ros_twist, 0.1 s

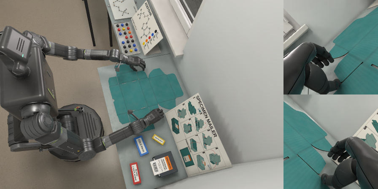R 630 -215 28, 44 16 -88, 83 29 47, 43, tips 15 19 124, 21 76 125, 4 77 125, -12 77 122, -27 79 109. L 632 152 28, 44 -16 -88, -83 30 -47, 42, tips 15 -19 124, 21 -76 125, 4 -76 125, -12 -77 122, -27 -79 109. Base. Camera 308 -534 1200, 21 37 -90, 95 -30 10

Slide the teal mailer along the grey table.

right_twist: {linear: {x: -0.152, y: 0.027, z: 0.000}, angular: {x: 0.00, y: 0.00, z: 0.00}}
right_gripper: {position: 0.045}
right_thumb: {thumb_x: 0.000, thumb_y: 0.000, thumb_z: 0.000}
right_index: {index_x: 0.000, index_y: 0.000, index_z: 0.000}
right_middle: {middle_x: 0.000, middle_y: 0.000, middle_z: 0.000}
right_ring: {ring_x: 0.000, ring_y: 0.000, ring_z: 0.000}
right_little: {little_x: 0.000, little_y: 0.000, little_z: 0.000}
left_twist: {linear: {x: -0.140, y: 0.025, z: -0.001}, angular: {x: 0.00, y: 0.00, z: 0.00}}
left_gripper: {position: 0.044}
left_thumb: {thumb_x: 0.000, thumb_y: 0.000, thumb_z: 0.000}
left_index: {index_x: 0.000, index_y: 0.000, index_z: 0.000}
left_middle: {middle_x: 0.000, middle_y: 0.000, middle_z: 0.000}
left_ring: {ring_x: 0.000, ring_y: 0.000, ring_z: 0.000}
left_little: {little_x: 0.000, little_y: 0.000, little_z: 0.000}
cmd_vel: {linear: {x: 0.000, y: 0.000}, angular: {z: 0.00}}
